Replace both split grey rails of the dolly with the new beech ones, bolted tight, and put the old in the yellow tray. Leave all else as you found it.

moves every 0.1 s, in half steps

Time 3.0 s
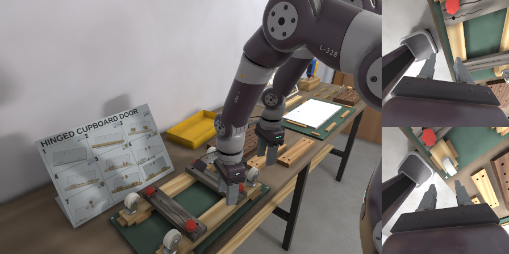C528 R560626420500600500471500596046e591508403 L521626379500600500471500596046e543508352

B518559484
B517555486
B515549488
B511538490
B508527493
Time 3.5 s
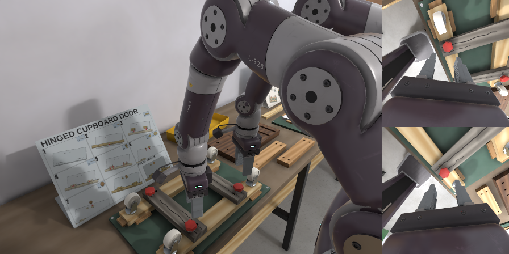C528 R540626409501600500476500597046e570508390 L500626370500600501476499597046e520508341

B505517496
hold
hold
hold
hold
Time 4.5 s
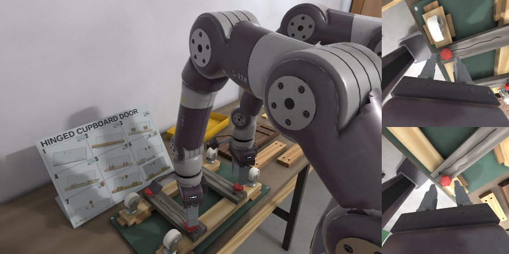C528 R538638409501600500476500597043e563515391 L498637371500600500477500597043e514516344

R499564498 L498562501
R500544497 L500544497
R502522496 L503520497
L503504497
hold
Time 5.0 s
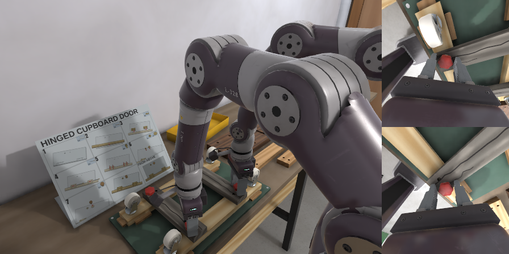C528 R538646409500600500476500597043e560524393 L498645371500600500477500597043e512524347

hold
R502498499500500500460 L500498500500500500460
R502498499500500500460 L500498500500500500460
R502498499500500500470 L502498499500500500470
hold
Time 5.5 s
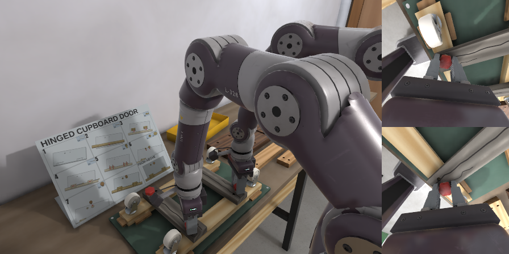C528 R538646409500600500476500597029e560524393 L497645371500600500477500597029e512524347

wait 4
R503496497
L503496497
hold
hold
R503496497500452500500 L503496497500452500500
R503496497500402500500 L503496497500404500500
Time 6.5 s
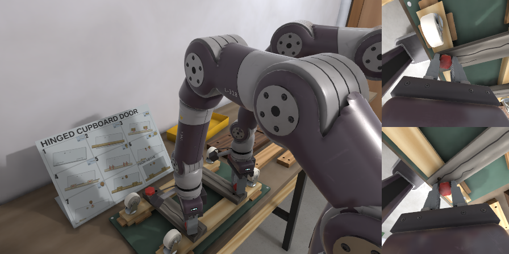C528 R538646409500600500464500593029e560524393 L497645371500600500465500594029e512524347

R503496497502384499500 L502496499500384500500
R503496497502386499500 L502496499500384500500
R502496499502384499500 L502496499500384500500
R502496499503384500500 L502496499498384501500
R502496499503386500500 L500496500498386501500
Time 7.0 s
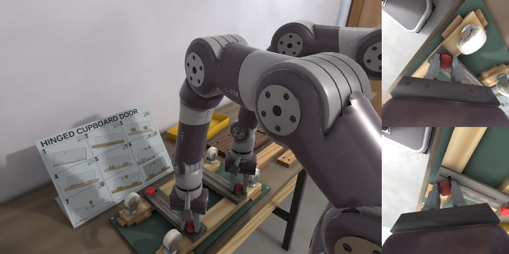C528 R538646408500600500401500512029e560524393 L498645371500600500401500512029e512524347

R502496499503384500500 L500496500500384500500
R500496500503386500500 L500496500500384500500
R500496500503384500500 L500496500500382500500
R500496500501386502500 L500496500500384500500
R499496498501384502500 L499496498500384500500
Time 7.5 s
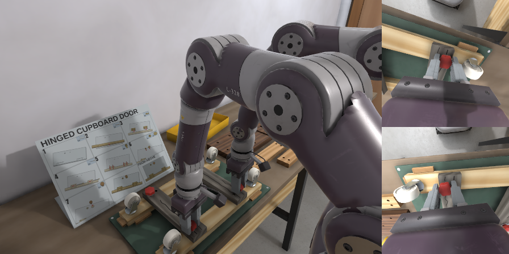C528 R538646409501600499444500417029e560524393 L498645371500600500444500417029e512524347

R499496498501386502500 L499496498500384500500
R499496498501386502500 L499496498498384501500
R499496498501386502500 L499496498498384501500
R500496497501384502500 L500496497500384500500
R499496496501386502500 L499496496500386500500
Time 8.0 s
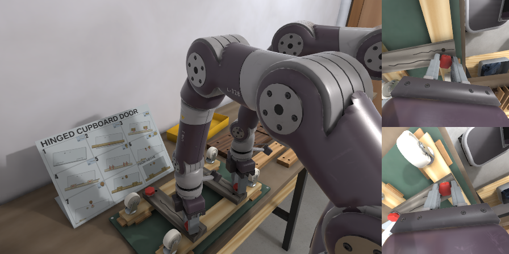C528 R538646409501600499546499411029e560524393 L498645372500600500547500412029e512524347

R499496496501384502500 L499496496500384500500
R499496496501384502500 L499496496500382500500
R499496496501384502500 L499496496500382500500
R500496494501384502500 L500496494500382500500
R500496494501384502500 L500496494499392498500
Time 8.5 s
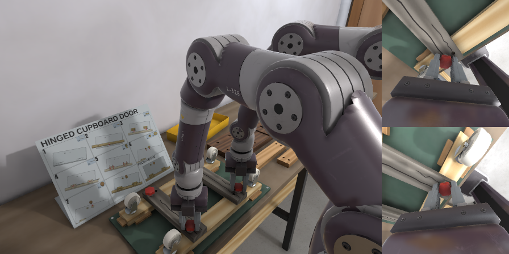C528 R538646409501600500600499500029e560524393 L498645372500600500600500502029e512524346

R500496494500386500500 L500496494499432498500
R500496494500394500500
R502496496500432500500
R503496495498476501500
hold
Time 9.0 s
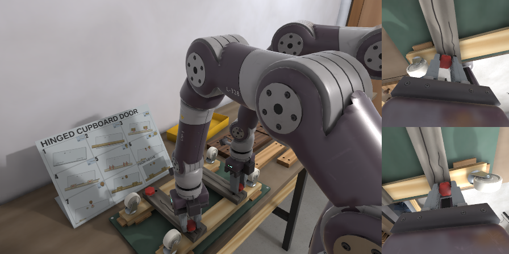C528 R538646409501600500574499567029e560524393 L498645372500600500595500532029e512524346

hold
R503496495500502500512 L502496496499500498512
hold
hold
L502500496
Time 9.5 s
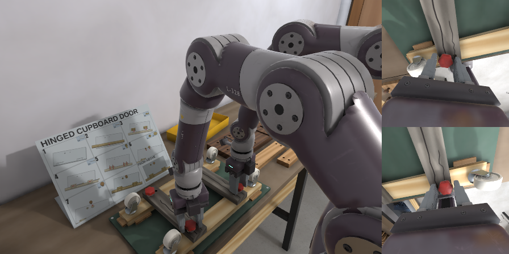C528 R538645408501600500575499567041e560524392 L498645371500600500595500532041e512524346

R500500500498508501500 L502500499500508500500
R500500500498548501500 L502500499500550500500
R502498499500592500500 L502498499500592500500
R502498499500614500500 L502498499500612500500
R500498497500616500500 L502498499500616500500
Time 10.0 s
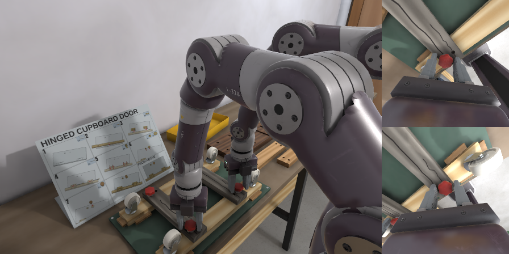C528 R538646409500600500599500515041e561524393 L498645372500600500597500475041e512524346

R502498499500614500500 L500498497500616500500
R502498499500618500500 L500498497500618500500
R502498499500616500500 L502498499500614500500
R500498497498614501500 L502498499502616499500
R500498497498616501500 L502498499502616499500
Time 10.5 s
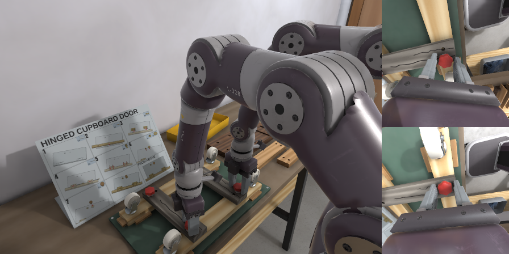C528 R538646409500600500560500420041e561524393 L498645371500600500523500403041e512524346

R502498499500616500500 L502498499500616500500
R502498499500614500500 L502498499500614500500
R502498499500614500500 L502498499500614500500
R502498499498614501500 L500498500500614500500
R500498497498616501500 L500498500500616500500
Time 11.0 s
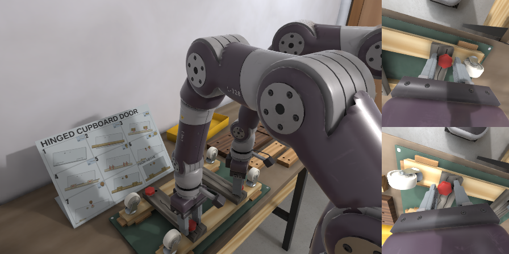C528 R538646409500600500456500410041e561524393 L498645372500600500424500435041e512524346

R502498499500616500500 L502498499500616500500
R502498499500616500500 L502498499500616500500
R502498499498614501500 L502498499500614500500
R502498499498616501500 L500498497500616500500
R502498499500616500500 L502498499500618500500
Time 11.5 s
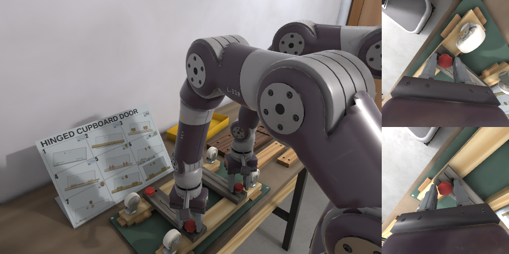C528 R538646409500600500400500497041e561524393 L497645371500600500407500537041e512524346

R500498497500616500500 L502498499501616502500
R500498497498616501500 L502498499501616502500
R502498499498616501500 L502498499500616500500
R502498499500616500500 L500498500500616500500
R502498499500608500500e500502497 L500498500500608500500e495498507
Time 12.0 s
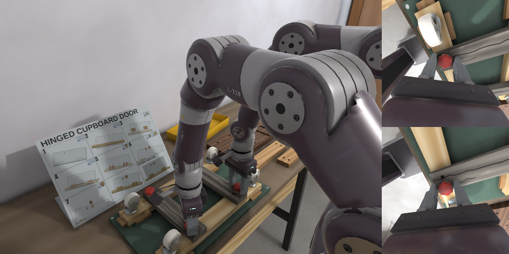C528 R538646408500600500451500587041e561524392 L497645372500600500490500599041e512524346

R500498497501570502500 L500498497500568500500
R502498499501526502460 L500500497500524500460
hold
R502498499 L502498499
hold
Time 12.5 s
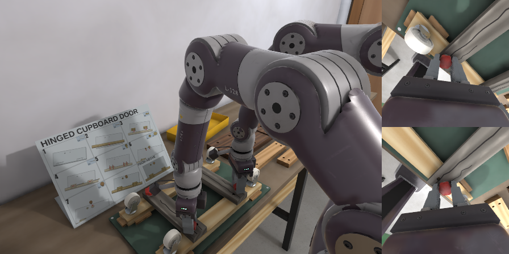C528 R538646409500600500480500598029e561524392 L497645372500600500520500598029e512524347

R502498496500490500500 L502498499501492502500
R502498496500450500500 L502498499501452502500
R502498496502408499500 L502498499500408500500
R502498496502386499500 L502498499500386500500
R502498496502384499500 L502498499501384502500
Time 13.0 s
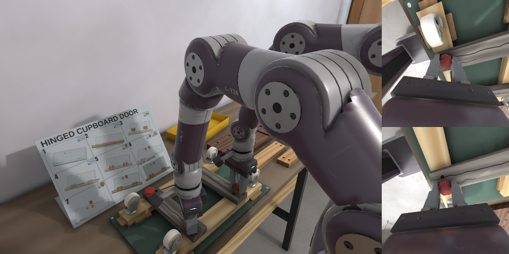C528 R538646409500600500431500572029e561524392 L497645371500600500464500593029e512524347

R500498497502382499500 L503498500500384500500
R500498497502380499500 L501498502500382500500
R500498497503384500500 L501498502500384500500
R500498497503382500500 L501498502498382501500
R500498497503382500500 L500498503498382501500
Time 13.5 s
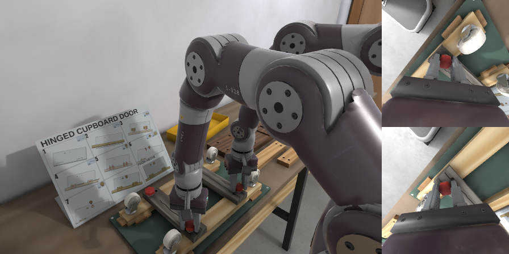C528 R538646409500600500404500473029e561524392 L498645371500600500401500512029e512524347

R500498497501380502500 L500498503500382500500
R499498496501380502500 L498498501501382502500
R499498496501382502500 L498498501501382502500
R499498496501382502500 L498498501500384500500
R499498496501380502500 L498496501500382500500
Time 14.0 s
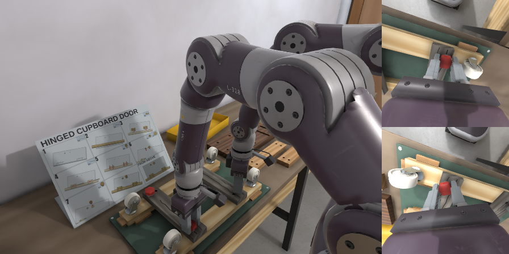C528 R538645409500600499480500402029e561524392 L498645371500600500443500418029e512524347

R499498496501382502500 L497496500500382503500
R499498496503384500500 L497496500498384501500
R498498494503382500500 L497496500498382501500
R498498494501380502500 L496496498498382501500
R498498494501380502500 L496496498498382501500
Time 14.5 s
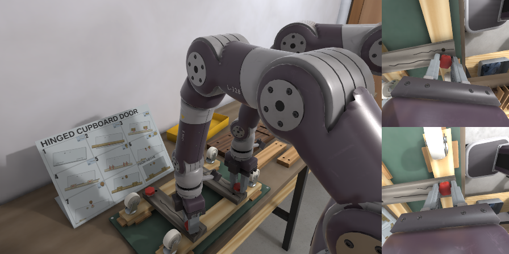C528 R538645409500600499578499437029e561524392 L498645372501600500547500412029e512524346

R498498494501382502500 L497496497498382501500
R499498493501382502500 L497496497498384501500
R499498493501382502500 L497496497498384501500
R499498493501382502500 L499496496498384501500
R500498494501392502500 L499496496498392501500
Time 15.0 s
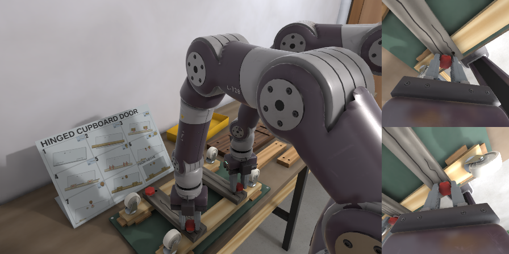C528 R538645409501600499592499540029e561524392 L498645372500600501600500501029e512524346

R500498494501430502500 L499496496497430500500
R500498494501472502500
hold
hold
R500498494501500502512 L499498496499500498512
